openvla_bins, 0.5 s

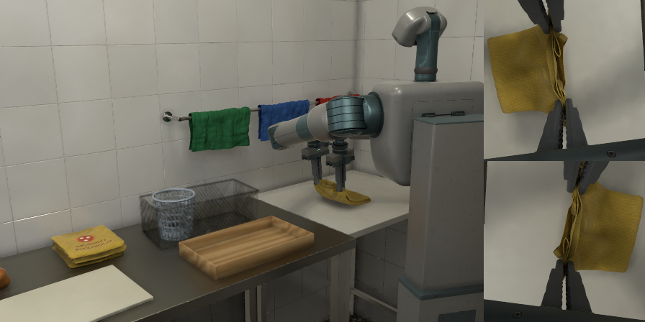R 430 118 2060, 9 94 32, 80 -26 54, 6. L 348 92 2169, 13 95 27, -80 26 -54, 6. Base. Camera 710, -2 -97 -24

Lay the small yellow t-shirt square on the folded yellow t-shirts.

125 134 127 139 131 117 12 122 145 128 147 134 103 10 128 128 128
